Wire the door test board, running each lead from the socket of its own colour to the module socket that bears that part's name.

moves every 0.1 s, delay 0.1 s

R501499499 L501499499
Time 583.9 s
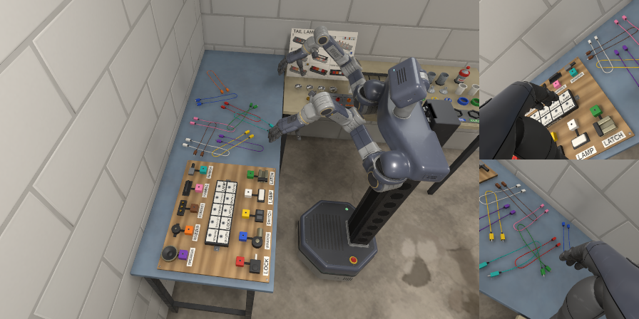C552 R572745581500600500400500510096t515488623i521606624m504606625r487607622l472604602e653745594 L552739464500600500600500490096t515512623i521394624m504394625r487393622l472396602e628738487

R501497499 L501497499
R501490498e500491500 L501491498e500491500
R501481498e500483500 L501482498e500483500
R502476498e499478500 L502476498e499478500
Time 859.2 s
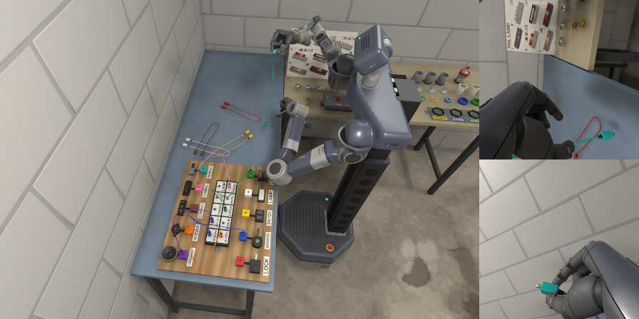C552 R542684538453530417414465536003t516533624i516558625m507545563r490543556l478541551e627732614 L557780541441574532451500413019t515477624i515430626m506456574r490460566l478461559e547762434

L489549508503496506500e522527493
L489544508503497505500e520523496
L487533508502498504500e512514499
L485521507502499502500e505505502
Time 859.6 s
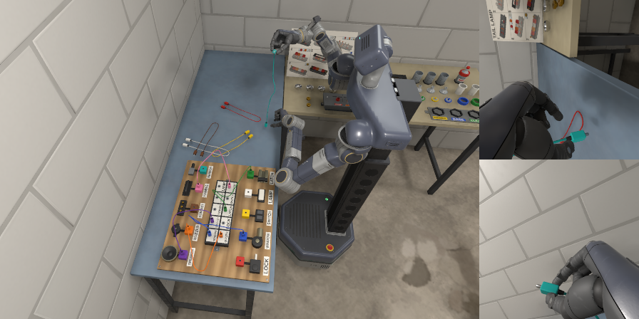C552 R542684538453530417414465536003t516533624i516558625m507545563r490543556l478541551e627732614 L551801545434568531456499410019t515477624i515430626m506456574r490460566l478461559e557774431

L484512507501499501500e498498504
L484506506e495495505
L489502505
L493501503
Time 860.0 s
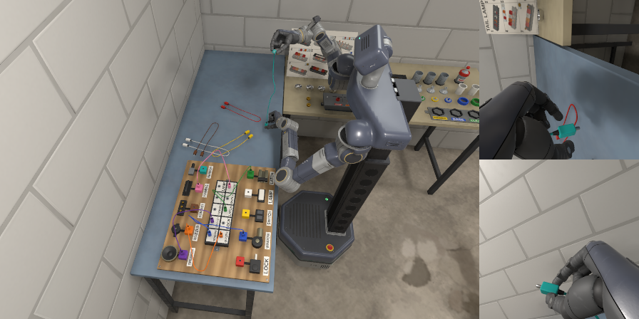C552 R542684538453530417414465536003t516533624i516558625m507545563r490543556l478541551e627732614 L544806549432567531458499409019t515477624i515430626m506456574r490460566l478461559e557774433

hold
hold
hold
Rt500509497i501493498
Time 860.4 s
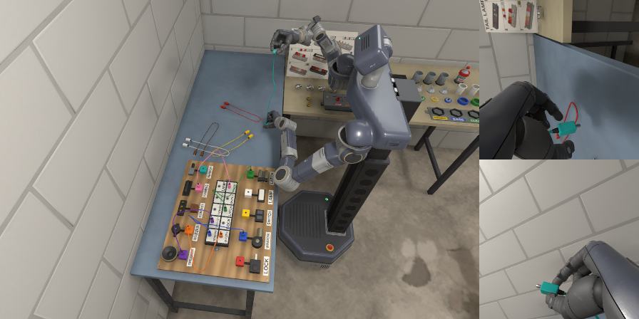C552 R542684538453530417414465536003t516533624i516558625m507545563r490543556l478541551e627732614 L542806550432567531458499409019t515477624i515430626m506456574r490460566l478461559e556773434

hold
L502498498501502499500
hold
hold
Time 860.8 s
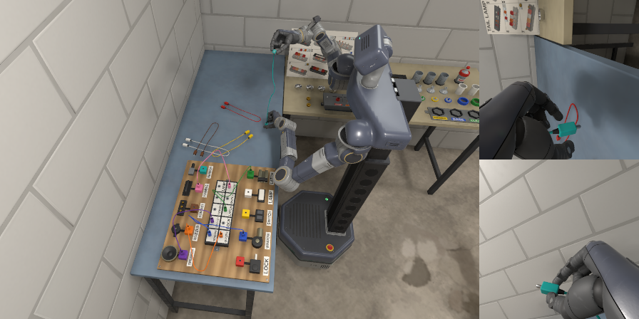C552 R542684538453530417414465536003t516534624i516558626m507545563r490543556l478541551e627732614 L543806549433567533456500410019t515477624i515430626m506456574r490460566l478461559e556773433

L502499499
hold
hold
hold
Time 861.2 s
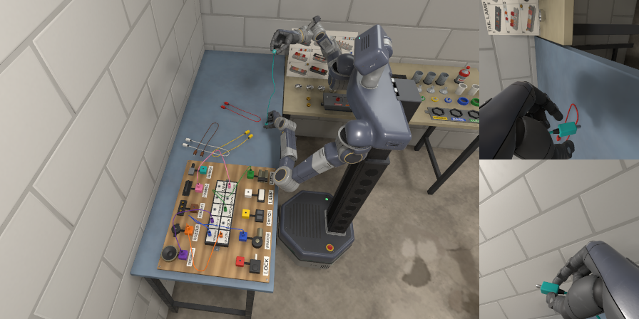C552 R542684538453530417414465536003t516534624i516558626m507545563r490543556l478541551e627732614 L543806549433567533456501410019t515477624i515430626m506456574r490460566l478461559e556773433

Lt500495500i500505500
Li500506500
Lt500495500i500506500
Lt500496500i500506500
Lt500496500i500506500
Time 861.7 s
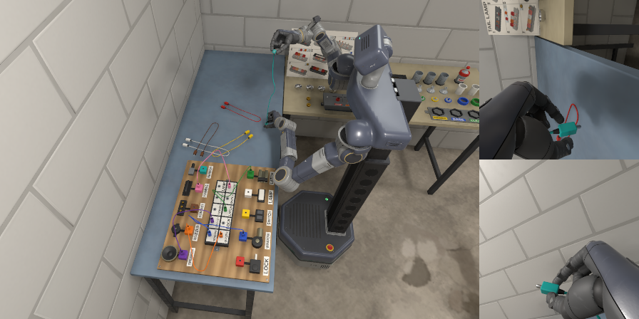C552 R542684538453530417414465536003t516534624i516558626m507545563r490543556l478541551e627732614 L543806549434567533456501410011t515472624i515435626m506456574r490460566l478461559e556773433

Ri501491497 Lt500496500i501506500
Lt500496500i501506500
Lt500496500i501506500
Lt500499500i500503499
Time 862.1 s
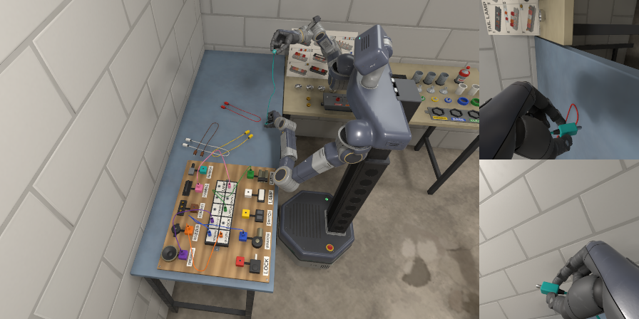C552 R542684538453530417414465536003t516534624i516558626m507545563r490543556l478541551e627732614 L543806549434567533456501410004t515468625i516441626m506456574r490460566l478461559e556773433

Lt501493498i501508497m500500499r500499499
Lt501488496i502512495m500500497r500500497l501500497
Lt501486495i502513495
Lt501485495i502514495m500500497r500500497
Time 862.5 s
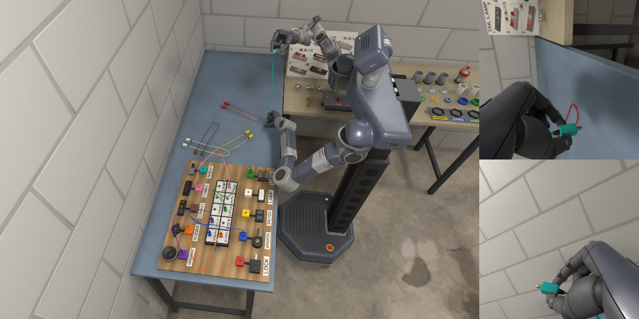C552 R542684538453530417414465536003t516534624i516558626m507545563r490543556l478541551e627732614 L543806549434567533456501410003t515468624i516444625m506456572r490460564l479461558e556773433

Lm500500497r500500497l501499498
Lm500500497r500500497l501499498
Lm500500497r500500497l500500498
Lt502486496m500500497r500500497l500500498
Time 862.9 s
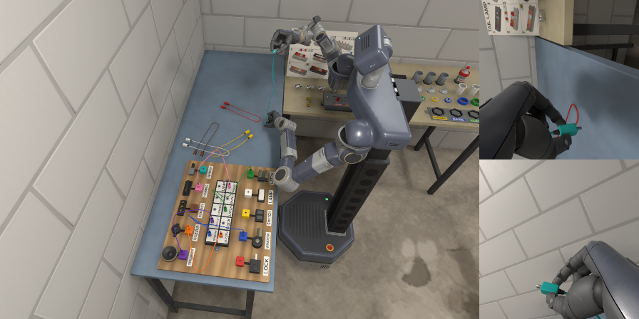C552 R542684538453530417414465536003t516534624i516558626m507545563r490543556l478541551e627732614 L543806549434567533456501410002t515467624i516444626m506456569r490460561l479460555e556773433

R501500498 L500498498
R499502496503498502500 L498493493500499500500m500500497r500499498l500499498
R497505494506494505500 L495486486500497500500
R493509491511490508500 L491476475499495500500
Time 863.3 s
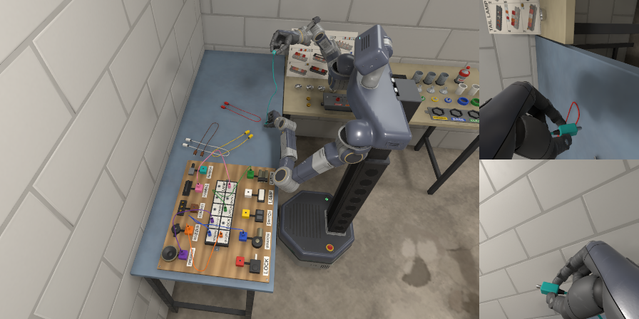C552 R541685538454531417414462533003t516534624i516558626m507545563r490543556l478541551e626733614 L542804547433567532457501410002t515467624i516444626m507456566r491460558l479460553e555772432

R490512488516487510500 L487467467499494500500m500499498r499499498l500499499
R489514486518486512500 L484461462499493501500
R489514485519485513500t500508498 L483459460499492501500
R489515485520484513500 L484459459499491500500t501486496m500500499r500498499
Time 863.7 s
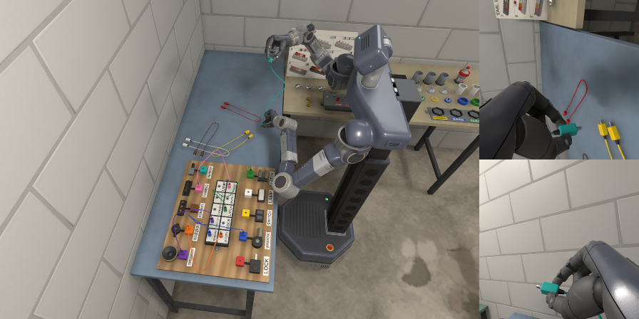C552 R537691533465544417417444505003t516534624i516558626m507545563r490543556l478541551e615741611 L536789533430567525466499406003t515467624i516444626m507455564r490459556l478459551e554769422

R489515486520484513500 L486460458499492500500e494480474
R488517486520484513500t501510497i502490496 L490461456499494500500
R486520485520484513500t501512497i502488496e470500490 L495463453498495500500
R485524484521484512500t501514496i502486495e472496490 L500467450497496501500
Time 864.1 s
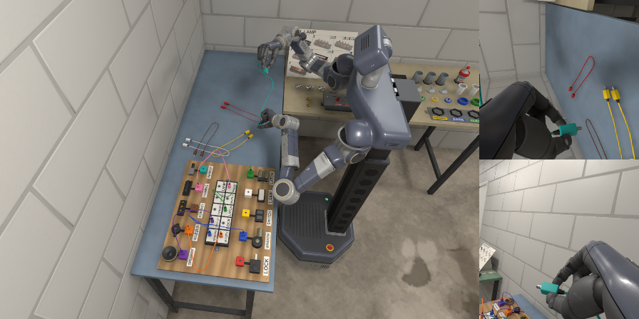C552 R531699527475562426433433467003t516533624i516558625m507545563r490543556l478541551e600745607 L530772514428567517476498403003t515467624i516444626m507455563r490457556l478459551e552761410

R484527484521484511500t501516495i502485494e472494489 L503471448498497501500
R483529484521484511500t501513496i502486495m500500499e472493488 L502479446499497500500
R483529485521485511500t501515495i503484494e473491488 L498486444500497500500
R483531484521485512500t501517494i503483493e475490488 L494494445502497500500
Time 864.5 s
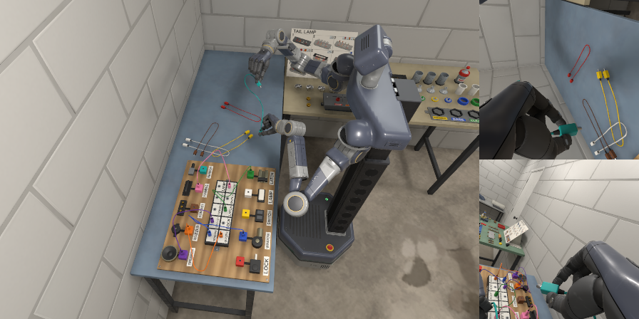C552 R523713521479580443457440432002t516534624i516558625m507545563r490543556l478541551e588743602 L530761491427567512480496402003t515467624i516444626m507455563r490457556l478459551e559754392

R484534484521485512500t501518494i503482493 L492500449503497500500
R486540483521487513500 L493501461502498499500
R487546482521488514500t501515495i502485494 L495501475501498500500
R487551482520489514500t502517494i503483493e488502489 L497500488
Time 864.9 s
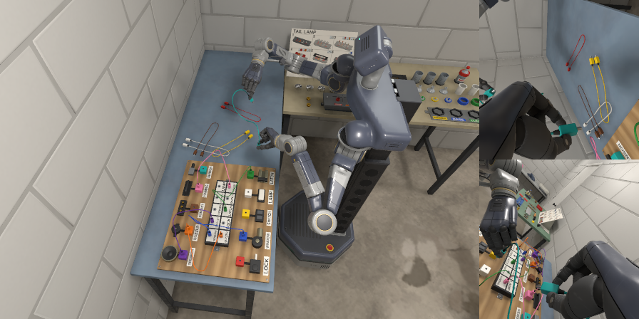C552 R516730514473590466484461409002t516534624i516558625m507545562r490543556l478541551e578741596 L527761471427567512484499401003t515467624i516444626m507455563r490457556l478459551e581757375

R487554482520490514500i503482493e491503491 L500500497
R488554482520490515500e490507488
R489554481519489515500e490508487
R490552481518489515500e490506487
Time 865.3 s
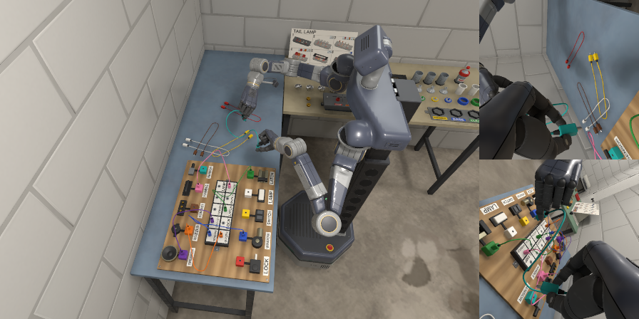C552 R509754507457590488505490401002t516534624i516557625m507545562r490543556l478541551e573743591 L526761469426567511485499401003t515467624i516444626m507455563r490457556l478459551e585758374

R491547483517491514500
R493535488513493510500
R496523492508495506500
R499511497504498503500t501515495i503485494
